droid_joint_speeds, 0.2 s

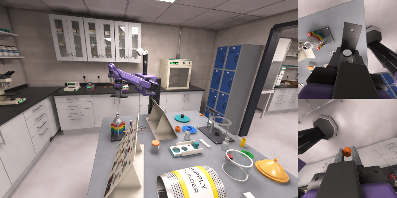R joints 102 46 103 107 -22 -138 48, 447 -160 312, 0 0 -100, 94 -35 0, 26. L joints 107 73 93 103 -28 -138 49, 465 370 289, 0 0 -100, -57 -82 1, 41. Torso joints 822. Base. Camera 683 1521 646, -40 -86 -32, -91 41 4

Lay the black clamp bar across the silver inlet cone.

[0.01, 0.00, 0.00, 0.00, 0.01, 0.00, 0.00, 0.81, -0.14, 0.11, 0.06, -0.22, -0.18, 0.03, 0.64, 0.64, -0.003, 0.000, 0.000, 0.00]
